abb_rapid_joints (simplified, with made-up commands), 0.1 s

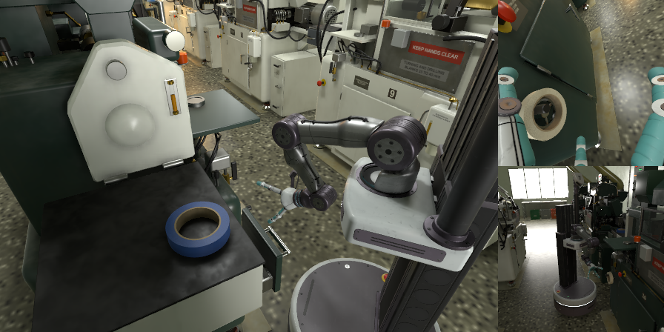R joints 19 96 128 -104 159, 393 -114 574, 82 -28 -50, -56 -19 -81, 119, tips 0 -85 114, 75 44 111, -70 40 117. Torso joints 485. Camera 148 678 1287, 32 -76 -57, -93 -38 -2
MoveAbsJ [18.9,96.4,127.9,-104.5,159.2], v10, fine, tool0;
g_MoveTo 119.3;
Set_thumb [0.0,-85.0,114.0];
Set_index [75.5,43.6,111.4];
Set_middle [-70.0,40.4,116.8];
Set_torso [484.7];

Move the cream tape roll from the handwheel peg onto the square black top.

MoveAbsJ [11.6,102.3,122.1,-108.2,163.7], v300, fine, tool0;
Set_thumb [0.0,-85.1,113.2];
Set_index [75.5,44.0,111.2];
